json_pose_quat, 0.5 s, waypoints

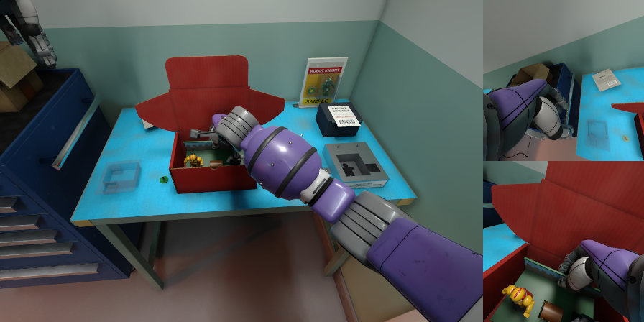R 652 -3 97, 20 24 -95, 98 -10 18, 0, tips 14 40 124, 23 53 125, 6 54 125, -10 43 56. L 630 285 372, -12 -8 -99, -84 -52 15, 34, tips 15 -22 124, 23 -71 126, 6 -71 125, -10 -40 66. Base. Head -8 47. Camera 148 -11 556, 68 -9 -73, -14 -99 0
{"right": {"position": [0.652, -0.003, 0.097], "rotation": [0.019, -0.723, -0.672, -0.158], "gripper": 0.000, "thumb": [0.014, 0.040, 0.124], "index": [0.023, 0.053, 0.125], "middle": [0.006, 0.054, 0.125], "ring": [-0.010, 0.043, 0.056]}, "left": {"position": [0.630, 0.285, 0.372], "rotation": [0.067, 0.873, -0.483, -0.034], "gripper": 0.034, "thumb": [0.015, -0.022, 0.124], "index": [0.023, -0.071, 0.126], "middle": [0.006, -0.071, 0.125], "ring": [-0.010, -0.040, 0.066]}, "base": [0.000, 0.000, 0.000], "head": [-0.139, 0.819]}

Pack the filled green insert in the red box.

{"right": {"position": [0.652, -0.003, 0.059], "rotation": [0.007, -0.720, -0.673, -0.168], "thumb": [0.016, 0.067, 0.112], "index": [0.021, 0.042, 0.120], "middle": [0.005, 0.042, 0.119]}, "left": {"rotation": [0.066, 0.875, -0.478, -0.040], "index": [0.024, -0.072, 0.126], "ring": [-0.010, -0.040, 0.065]}, "base": [0.001, 0.000, 0.000]}
